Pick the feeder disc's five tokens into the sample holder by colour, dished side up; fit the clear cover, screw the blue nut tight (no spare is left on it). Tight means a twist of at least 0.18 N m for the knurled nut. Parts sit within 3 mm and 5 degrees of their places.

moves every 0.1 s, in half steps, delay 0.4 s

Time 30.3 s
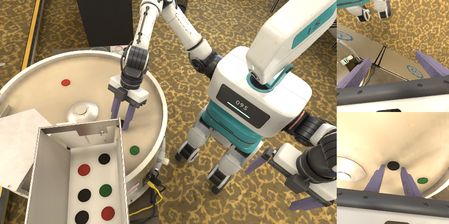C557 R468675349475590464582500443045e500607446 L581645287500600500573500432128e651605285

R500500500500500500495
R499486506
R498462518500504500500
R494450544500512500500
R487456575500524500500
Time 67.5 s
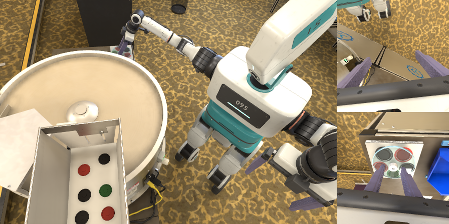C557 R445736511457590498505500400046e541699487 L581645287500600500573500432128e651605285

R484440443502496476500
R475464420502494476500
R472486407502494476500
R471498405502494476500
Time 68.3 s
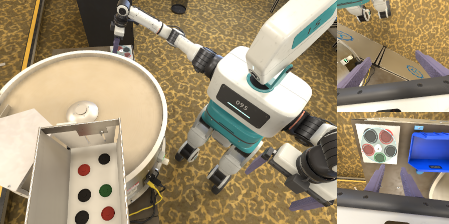C557 R440719494476597498510500400046e524685489 L581645287500600500573500432128e651605285

R483552443501498488500
R492560473
R497548495
R500524502
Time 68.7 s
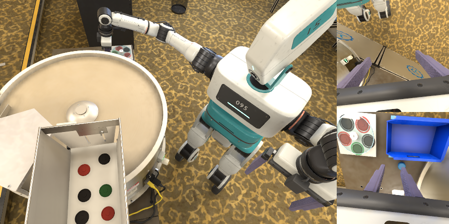C557 R434721473495600499514500401046e509675484 L581645287500600500573500432128e651605285

R500506500
hold
hold
R500522500
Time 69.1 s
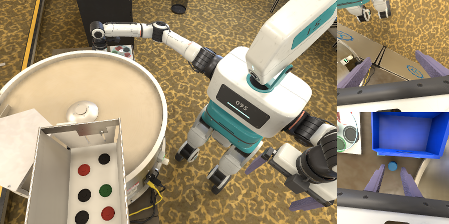C557 R432732466501600501515501401046e504673482 L581645287500600500573500432128e651605285

R500542500
R498538500
R498522500
R500510500
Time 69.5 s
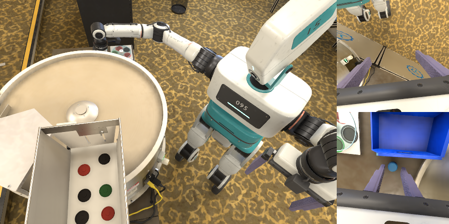C557 R432733466500600500515500401046e505673482 L581645287500600500573500432128e651605285

hold
hold
hold
R500500500500500500460
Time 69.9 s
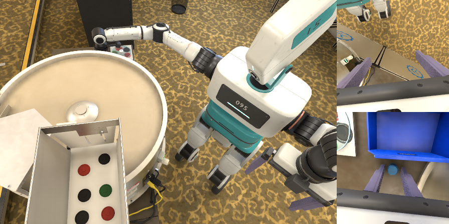C557 R432740466500600500515500401046e505674482 L581645287500600500573500432128e651605285

R500500500500500500460
R500500500500500500460
R500500500500500500469
hold
hold
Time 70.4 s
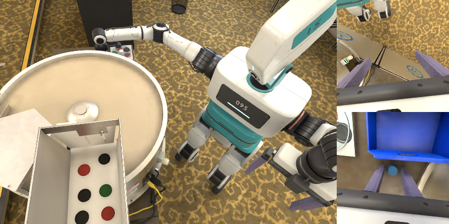C557 R432741466500600500515500401042e505675482 L581645287500600500573500432128e651605285

R500484500500496500500
R500454500500490500500
R500424500500474500500
R500404500500450500500e488474497
R505404513500430498500
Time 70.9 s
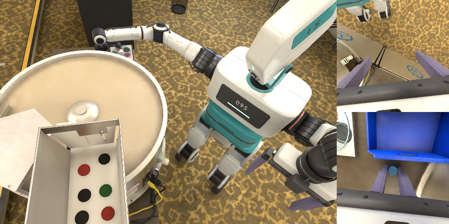C557 R432740466500600500515500401028e505675482 L581645287500600500573500432128e651605285

R515420540502418499500
R521444560502412500500
R525472569502408500500
R525490571502406500500
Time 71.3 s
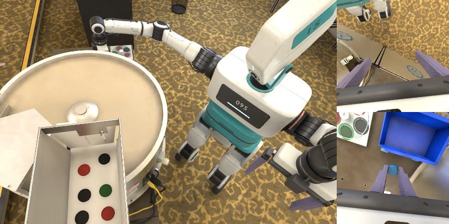C557 R432723466499600499542500409028e504672482 L581645287500600500573500432128e651605285

R523498571502406499500e522502513
R525500569502408499500e521496515
R525500569502406500500
R525502569501406502500
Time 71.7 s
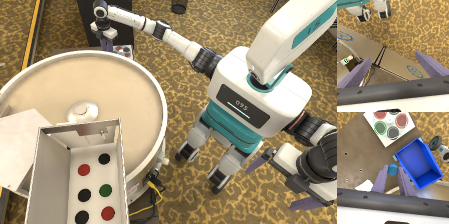C557 R436712479499600499590500456028e506672483 L581645287500600500573500432128e651605285

R523504569502406500500e515504508
R523512569502406500500
R523526569502408500500
R518544554502428500500e515516506
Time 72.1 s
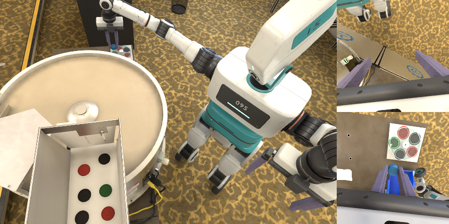C557 R441712495500600499597500525028e510672486 L581645287500600500573500432128e651605285

R508560527500460500500
R501552506500484500500
R500524500
hold
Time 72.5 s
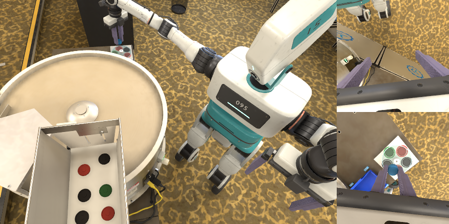C557 R447716509500600500559500581028e514672488 L581645287500600500573500432128e651605285

hold
hold
R500524500
R500546500
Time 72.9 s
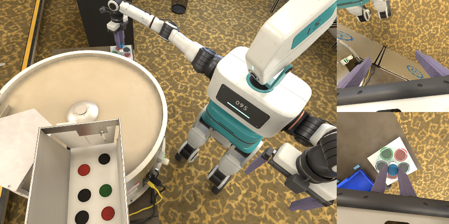C557 R447725511500600499549500587028e516676488 L581645287500600500573500432128e651605285

R502540500
R500522500
R500510500
hold
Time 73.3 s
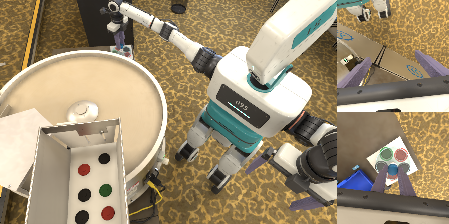C557 R447728511500600500549500587028e516677488 L581645287500600500573500432128e651605285

hold
R500506502500546500500
R500506502500594500500
R500506502500610500500
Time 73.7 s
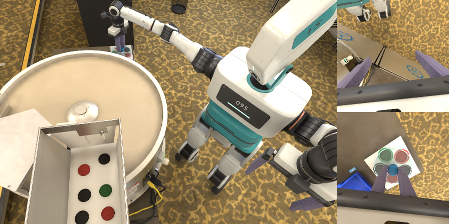C557 R447732511500600500549500587028e517679488 L581645287500600500573500432128e651605285

R500506502500610500500
R500506502500612500500
R500506502500612500500
R500506502500612500500
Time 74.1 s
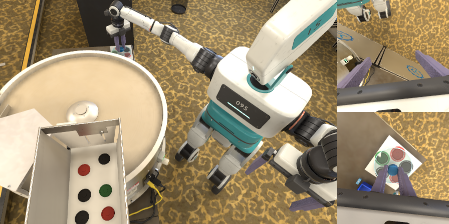C557 R447732511500600500582500557028e516680488 L581645287500600500573500432128e651605285

R500506502500612500500
R500506502498612500500e494510492
R501504502498612500500
R501504502500612500500
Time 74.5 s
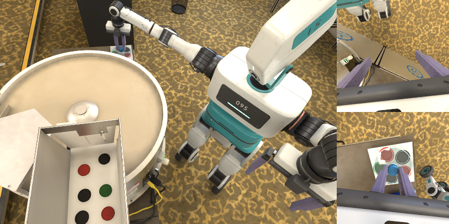C557 R447732511500600500598500478028e515684486 L581645287500600500573500432128e651605285

R502504500499612498500
R502504500498612500500
R502504500498612500500
R502504500499612498500
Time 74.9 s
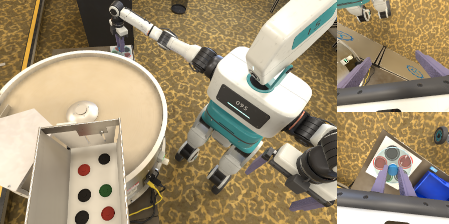C557 R447732511499600500549500413028e514686484 L581645287500600500573500432128e651605285

R502504500498612500500
R502504500498612500500
R502504500498610500500e487508485
R502504500498610500500
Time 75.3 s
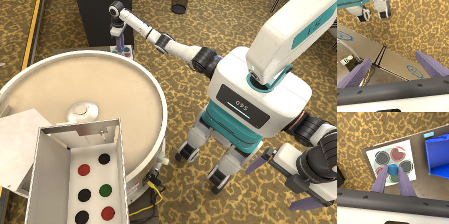C557 R447732511499600500468500405028e511690480 L581645287500600500573500432128e651605285

R500504500498612500500e489506487
R500504500498612501500e494506492
R500504500498610501500e500504498
R500504500498610501500e502502500
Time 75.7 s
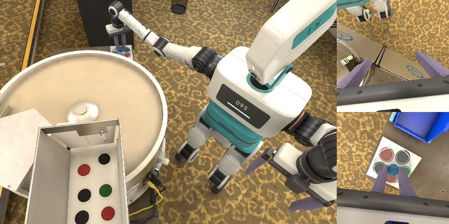C557 R447732511500600501409500460028e508692476 L581645287500600500573500432128e651605285

R500504500500612500500e502502500
R500504500500612500500e502502500
R500504500500610500500e502502500
R500504500500610500500e502502500
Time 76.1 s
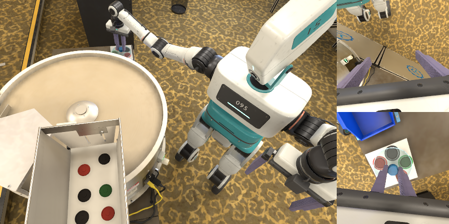C557 R447732511500600500409500541028e506693475 L581645287500600500573500432128e651605285

R500504500500604500500e500502500
R500504500500564500500
R500504500500522500500
hold
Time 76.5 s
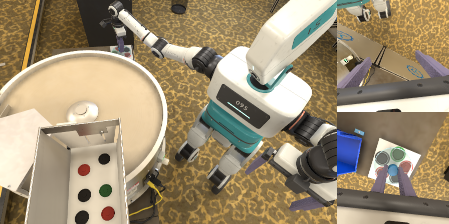C557 R447733511500600500469500595028e506693475 L581645287500600500573500432128e651605285

hold
R500504500500500500510
hold
hold
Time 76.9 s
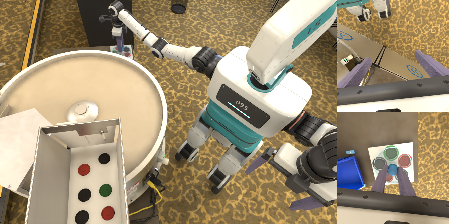C557 R447733511500600500508500600028e506693474 L581645287500600500573500432128e651605285

hold
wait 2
R500498502500476500500
R500500502500434500500
R500500500500406500500
